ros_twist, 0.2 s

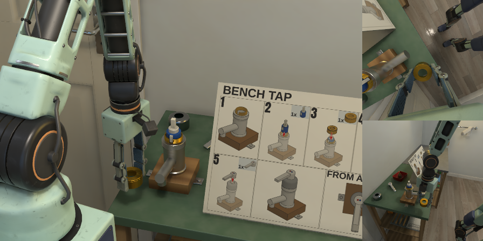R 420 50 90, 1 0 -100, -99 16 -1, 51. Base. Camera -501 -497 918, 77 35 -54, 40 -91 -2

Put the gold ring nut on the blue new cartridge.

twist: {linear: {x: 0.071, y: -0.024, z: 0.226}, angular: {x: 0.00, y: -0.01, z: 1.10}}
gripper: {position: 0.041}
cmd_vel: {linear: {x: 0.000, y: 0.000}, angular: {z: 0.00}}
